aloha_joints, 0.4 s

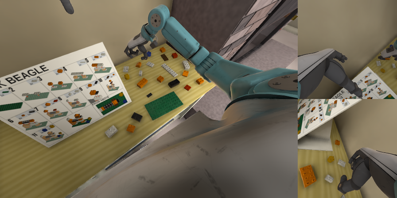R joints 58 36 -29 95 61 -82 -13, 597 -216 834, -1 0 -100, 72 70 -1, 29, tips 16 16 107, 16 77 108, 6 43 74. L joints 133 5 -79 80 80 -98 73, 542 -30 1128, 0 0 -100, -100 0 0, 96, tips 15 12 123, 21 -106 124, 4 -106 125. Torso joints 185. Base. Camera 177 -34 1217, 40 -25 -88, -53 -85 0
[2.314, 0.092, -1.387, 1.389, 1.393, -1.710, 1.271, 1.00, 0.015, 0.012, 0.123, 0.021, -0.106, 0.124, 0.004, -0.106, 0.125, 1.020, 0.629, -0.506, 1.659, 1.072, -1.425, -0.222, 0.31, 0.016, 0.016, 0.107, 0.016, 0.077, 0.108, 0.006, 0.043, 0.074, 0.185, 0.000, 0.000, 0.000]

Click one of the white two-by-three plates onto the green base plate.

[2.314, 0.093, -1.386, 1.389, 1.393, -1.709, 1.271, 1.00, 0.015, 0.012, 0.123, 0.021, -0.106, 0.124, 0.004, -0.106, 0.125, 1.158, 0.385, -0.618, 1.146, 1.083, -1.272, -0.611, 0.31, 0.016, 0.016, 0.107, 0.016, 0.078, 0.108, 0.006, 0.044, 0.074, 0.185, 0.000, 0.000, 0.000]
